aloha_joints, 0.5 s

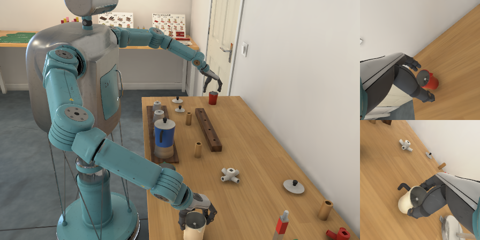R joints 74 63 -92 60 126 -39 -56, 538 -475 870, 0 0 -100, 85 52 0, 65, tips 16 9 125, 21 93 128, 4 85 125. L joints 86 60 -106 61 74 -34 39, 585 542 898, 0 -1 -100, -92 -39 0, 84, tips 15 3 124, 21 -97 126, 4 -96 125. Torso joints 341. Base. Camera 521 -1055 1532, -7 88 -48, 99 11 5
[1.499, 1.044, -1.853, 1.056, 1.298, -0.588, 0.674, 0.88, 0.015, 0.003, 0.124, 0.021, -0.097, 0.126, 0.004, -0.096, 0.125, 1.283, 1.102, -1.611, 1.044, 2.191, -0.684, -0.983, 0.68, 0.016, 0.009, 0.125, 0.021, 0.093, 0.128, 0.004, 0.085, 0.125, 0.341, 0.000, 0.000, 0.000]

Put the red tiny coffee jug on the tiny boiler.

[1.475, 0.971, -1.838, 0.916, 1.333, -0.599, 0.667, 0.88, 0.015, 0.003, 0.124, 0.021, -0.096, 0.126, 0.004, -0.096, 0.125, 1.282, 1.102, -1.610, 1.044, 2.193, -0.685, -0.985, 0.52, 0.016, 0.017, 0.125, 0.021, 0.095, 0.127, 0.004, 0.080, 0.125, 0.341, 0.000, 0.000, 0.000]
